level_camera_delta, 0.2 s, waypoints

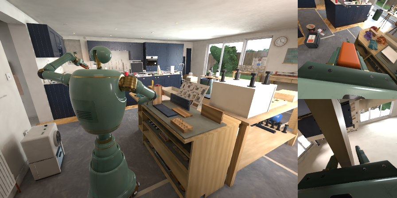R 98 439 1419, 89 -18 41, -42 -1 91, 50. L -748 90 1487, 25 49 83, 96 0 -29, 42. Base. Camera 1431, 0 32 95, 100 1 0

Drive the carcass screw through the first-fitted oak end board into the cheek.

R500527500500500501500 L500499500500500500490 B500500500
